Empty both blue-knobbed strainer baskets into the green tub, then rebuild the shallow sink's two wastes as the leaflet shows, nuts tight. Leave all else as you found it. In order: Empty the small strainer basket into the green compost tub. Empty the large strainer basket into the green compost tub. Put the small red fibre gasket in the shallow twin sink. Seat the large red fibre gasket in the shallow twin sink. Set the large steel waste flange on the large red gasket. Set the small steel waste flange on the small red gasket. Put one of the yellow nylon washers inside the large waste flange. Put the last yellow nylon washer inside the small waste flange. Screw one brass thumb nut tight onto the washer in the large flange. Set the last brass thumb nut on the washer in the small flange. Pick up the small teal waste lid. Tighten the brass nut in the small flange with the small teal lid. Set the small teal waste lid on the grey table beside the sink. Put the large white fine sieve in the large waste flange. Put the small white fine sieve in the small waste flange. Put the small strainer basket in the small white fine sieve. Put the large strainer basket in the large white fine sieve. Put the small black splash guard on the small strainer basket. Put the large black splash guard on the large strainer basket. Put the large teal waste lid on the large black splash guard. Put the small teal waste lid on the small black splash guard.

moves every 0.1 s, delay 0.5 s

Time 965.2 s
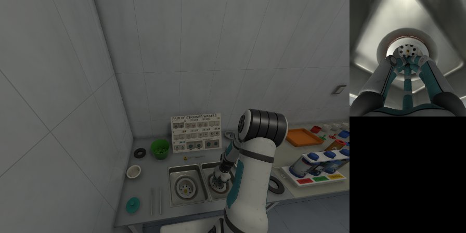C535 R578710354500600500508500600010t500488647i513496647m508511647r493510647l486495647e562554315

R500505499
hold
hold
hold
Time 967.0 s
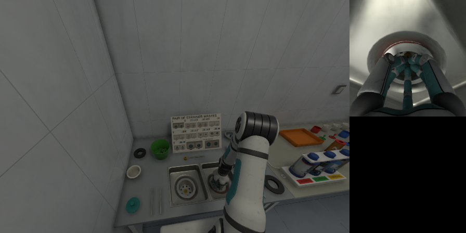C535 R577719353500600500508500600014t500484646i514496646m509512646r492512646l486496646e565561321

R500487500t500496500i508497502m505506501r495506501l492497501
R501481500t500495500i506498500m503504500r498504499
R500481499i502499499m501502499r499502499l498499499
R500485499i499500499l500500499
R500492499m500499500
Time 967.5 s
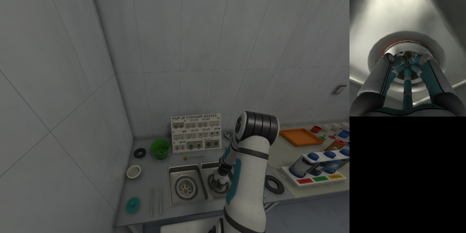C535 R577719353500600500508500600016t500484646i515495646m509513646r491513646l485495646e565560321

R500497499l501501500
hold
hold
hold
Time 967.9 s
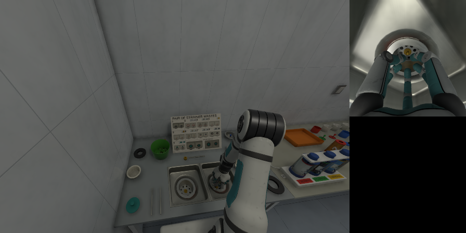C535 R577711354500600500508500600026t500479646i521493647m513518647r487517647l479493647e563556316

R501494500t500499500i501500500m500501500r500501500l499500500
R500487499
R499477499
R497468500
R488461503501499500500
R476459506501498500500
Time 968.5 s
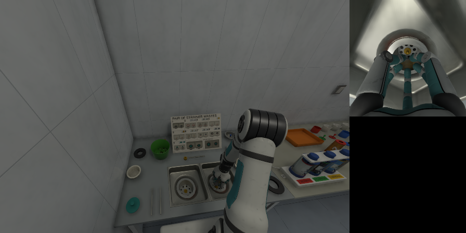C535 R577710353500600500508500600026t500479646i520493647m513517647r487517647l480494647e562554315

R464467510501497500500
R456477512501496500500
R452482513501495500500
R452483514501495501500
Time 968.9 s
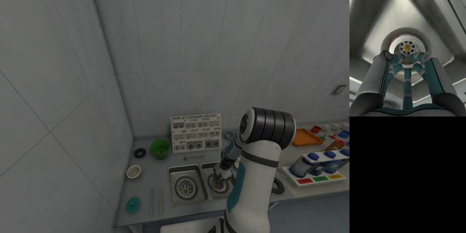C535 R577703354500600500508500600028t500478646i521493647m513518647r487518647l479494647e559549307

R452484514501496501500
R452484514501496500500
R452484514501495500500
R452483514501495501500
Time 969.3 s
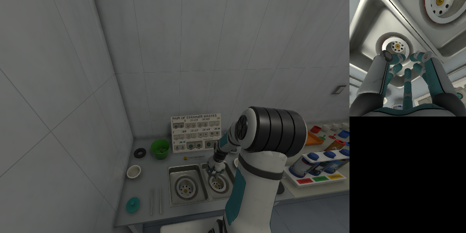C535 R562686358501600502503498600028t500478646i521493647m513518647r487518647l479493647e549542297

R452483513501496501500
R452484514502496501500
R453485516502496501500
R454485518501496500500
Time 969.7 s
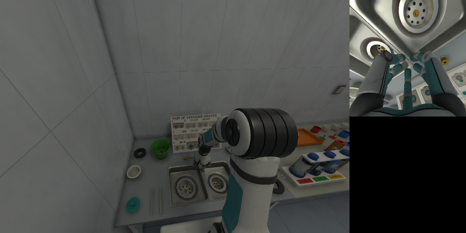C535 R540679365501600503497497600028t500478646i521493647m513518647r487518647l479493647e541540295

R456487522501496500500
R458489527501497500500
R461492532501498500500
R464494536
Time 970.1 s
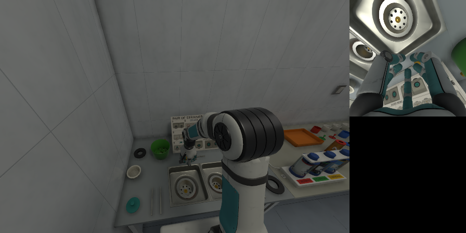C535 R519672371501600505490495599028t500478646i521493647m513518647r487518647l479493647e535541294

R467496539
R470498542501499500500
R473499543
R475499543
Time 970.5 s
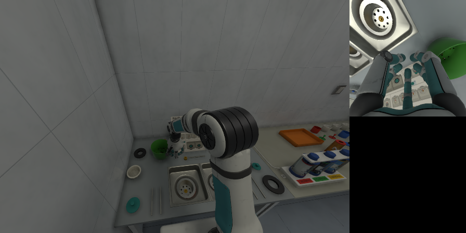C535 R499666381502600507484494599028t500478646i521493647m513518647r487518647l479493647e528544300

R481500540500500500500
R489501536
R495502535499500501500
R499503534499500501500
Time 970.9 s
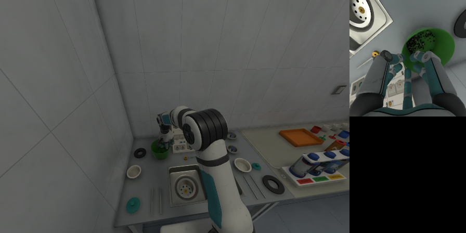C535 R483665399502600507483493598028t500478646i521493647m513518647r487518647l479493647e520554313

R502507531499500500500
R503510526
R503514520499500500500
R503515514
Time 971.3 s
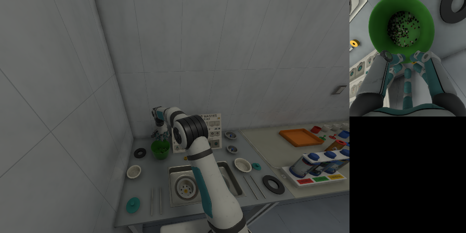C535 R475666417503600506483494598028t500478646i521493647m513518647r487518647l479493647e514568325

R503514509500500500500
R503509505500500500500
R502505502
hold
